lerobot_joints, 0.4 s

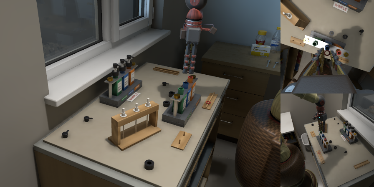R joints -29 -8 23 109 -1 56 -16, 415 210 226, 0 -1 -100, 71 -70 1, 22. Torso joints 167. Base. Camera -242 1075 655, 66 -59 -47, -66 -75 3
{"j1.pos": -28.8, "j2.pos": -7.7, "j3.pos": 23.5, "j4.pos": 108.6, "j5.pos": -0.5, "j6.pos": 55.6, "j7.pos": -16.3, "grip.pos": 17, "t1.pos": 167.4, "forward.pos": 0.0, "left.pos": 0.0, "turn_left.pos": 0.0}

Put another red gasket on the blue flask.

{"j1.pos": -28.7, "j2.pos": -7.4, "j3.pos": 23.9, "j4.pos": 108.7, "j5.pos": -0.2, "j6.pos": 54.8, "j7.pos": -16.5, "grip.pos": 16, "t1.pos": 167.4, "forward.pos": 0.0, "left.pos": 0.0, "turn_left.pos": 0.0}
